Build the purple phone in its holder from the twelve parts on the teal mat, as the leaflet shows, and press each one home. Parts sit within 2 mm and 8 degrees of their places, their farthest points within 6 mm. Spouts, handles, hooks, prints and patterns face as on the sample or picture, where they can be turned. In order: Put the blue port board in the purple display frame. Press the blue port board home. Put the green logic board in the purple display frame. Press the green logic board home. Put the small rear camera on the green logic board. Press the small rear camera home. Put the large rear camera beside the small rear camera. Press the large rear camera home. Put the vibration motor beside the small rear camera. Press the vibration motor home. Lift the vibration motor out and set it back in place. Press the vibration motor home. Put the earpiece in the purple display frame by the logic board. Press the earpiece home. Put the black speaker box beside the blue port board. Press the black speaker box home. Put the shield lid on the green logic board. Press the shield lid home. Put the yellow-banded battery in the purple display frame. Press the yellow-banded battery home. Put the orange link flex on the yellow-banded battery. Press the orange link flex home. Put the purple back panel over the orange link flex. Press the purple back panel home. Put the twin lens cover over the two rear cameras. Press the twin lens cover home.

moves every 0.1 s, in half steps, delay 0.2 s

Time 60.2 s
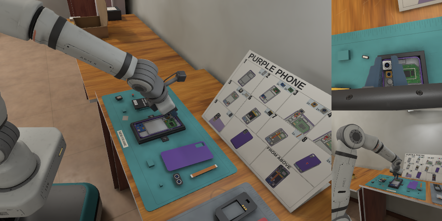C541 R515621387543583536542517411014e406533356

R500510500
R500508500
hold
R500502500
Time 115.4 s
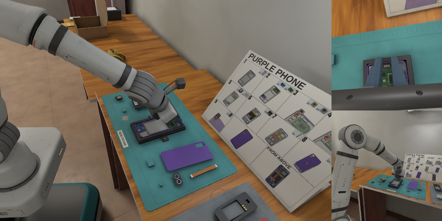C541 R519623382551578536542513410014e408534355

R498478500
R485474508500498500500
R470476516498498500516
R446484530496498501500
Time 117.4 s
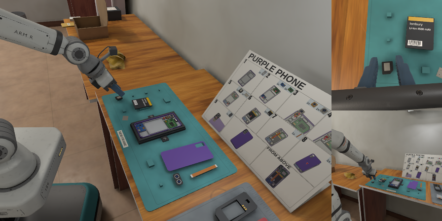C541 R464621412547584528552500415030e369529348

hold
R500508500
R500516500
R500520500
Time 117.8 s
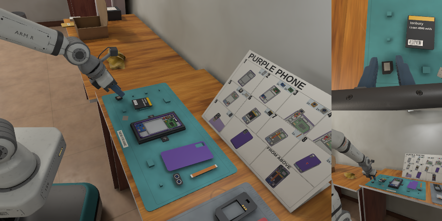C541 R464621412546584529552500415030e370529349

R500516500
R500510500
hold
R500502500
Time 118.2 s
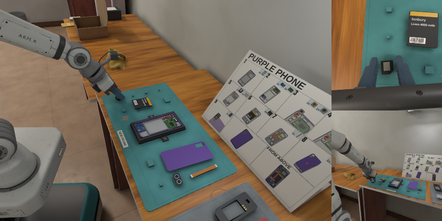C541 R464625412546584528552500415030e371529350

R500500500500500500497
R500500500
hold
R500500500500500500496
hold
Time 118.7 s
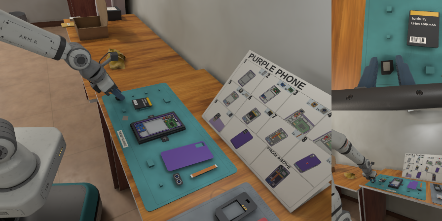C541 R464625412546584528552500415030e372529350

R500500500500500500497
hold
R500500500500500500497
hold
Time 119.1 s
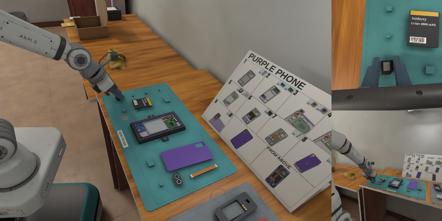C541 R464625412546584528552500415023e372529350

hold
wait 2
R500486500
R500474500
R502464498
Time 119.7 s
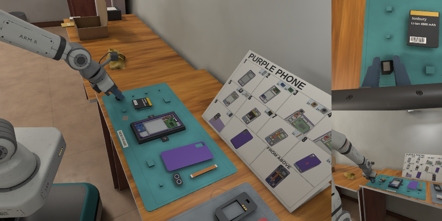C541 R464625412546584528552500415021e372529350

R507462491
R516476471500502500500
R530490453498504498500
R541498433496504499500
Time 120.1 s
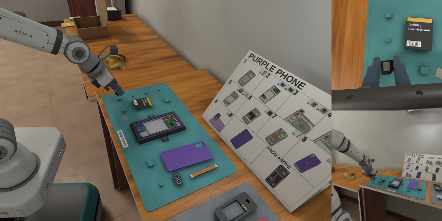C541 R464619411546584529552500415021e369529348

R547498422496506499500
R550500416495506497500
R550500416495506497500
R552500414496506499500
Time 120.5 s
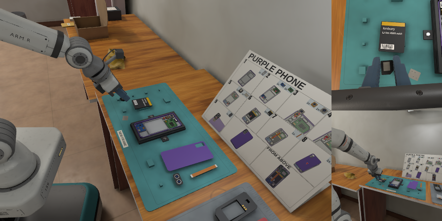C541 R474617396548584525549498413021e368529350

R552502414496506499500
R550502416495506497500
R547502420495506497500
R539508434496504499500
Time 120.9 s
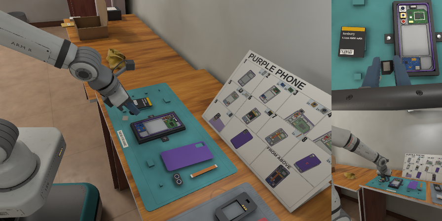C541 R483617380550584522546496411021e372529352

R530514453496504499500
R516516473
R504514489
R500508498
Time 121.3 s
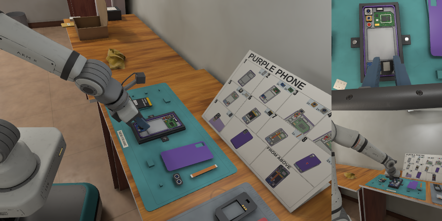C541 R492619366551584518544493410021e379529353

hold
hold
R500506500
R500512500502500502500
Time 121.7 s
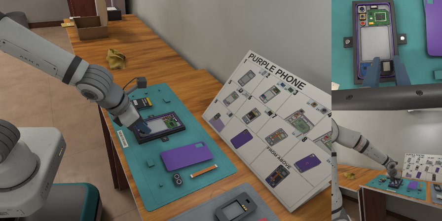C541 R492621365552584518543492410021e380529353

R500512500
R500510500
R498506500
R500504500502498500500
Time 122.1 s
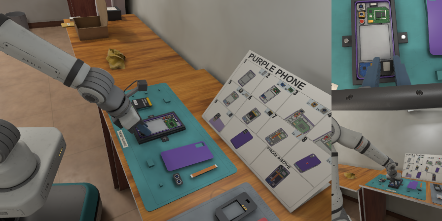C541 R492623365551584518543494410021e382529353

hold
hold
hold
R498502500498500500500
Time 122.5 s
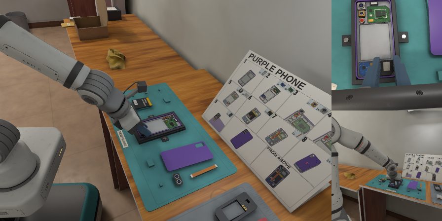C541 R492623365551584520544494410021e382529353

R498502500496500499500
R500502502494500499500
R500502502496500499500
R500502502498500498500
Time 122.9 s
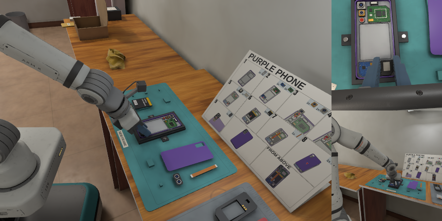C541 R492624365552584518544492410021e382529353

hold
hold
R500498500
R500496500
hold
